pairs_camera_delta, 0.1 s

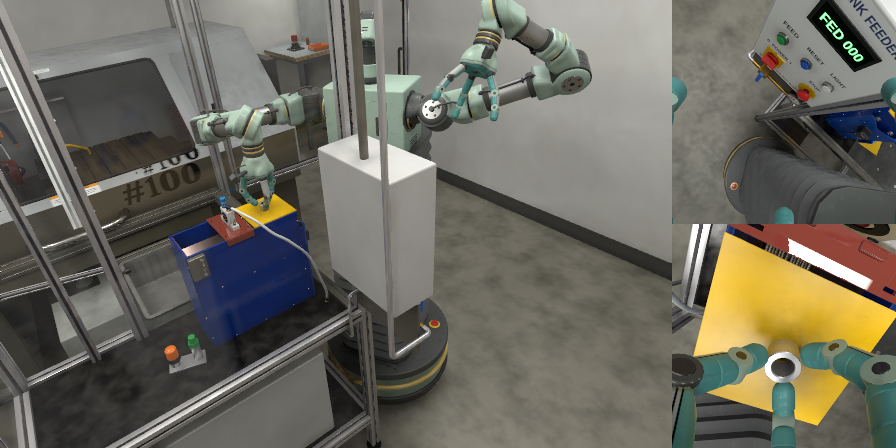R -212 -66 1324, 7 84 54, -48 -44 76, 27, tips 0 -22 145, 19 11 145, -18 10 145. L 306 -282 1109, -33 94 11, -85 -25 -45, 142, tips 0 82 147, 71 -41 147, -71 -41 147. Base. Camera 1001, -9 -84 -53

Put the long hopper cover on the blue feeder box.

R: position x=-23 y=-31 z=-6 rotation rx=-1.8 ry=-0.9 rz=+1.8 grip=+26 thumb thumb_x=+0 thumb_y=-15 thumb_z=+1 index index_x=+12 index_y=+7 index_z=+1 middle middle_x=-14 middle_y=+9 middle_z=+1 | L: position x=+0 y=+0 z=+0 rotation rx=-0.1 ry=+0.1 rz=-0.1 | base forward=+0 left=+0 turn_left=+0.0
